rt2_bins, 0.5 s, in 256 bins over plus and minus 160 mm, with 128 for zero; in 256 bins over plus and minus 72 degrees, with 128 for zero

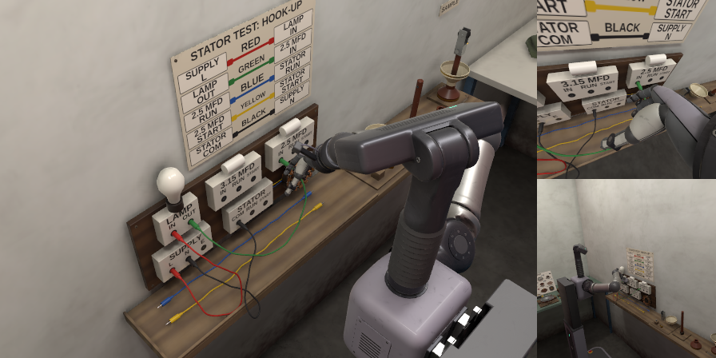R 453 -146 297, 28 54 -79, 71 -67 -21, 52, tips 13 -5 104, 12 83 105, 5 37 63, -8 34 56. Base. Camera -167 515 1181, 52 -50 -70, -70 -71 -1

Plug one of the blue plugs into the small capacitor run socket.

0 119 49 126 88 127 166 92 128 128 128 128 128 128 128 128 128 128 128 128 128 128 128
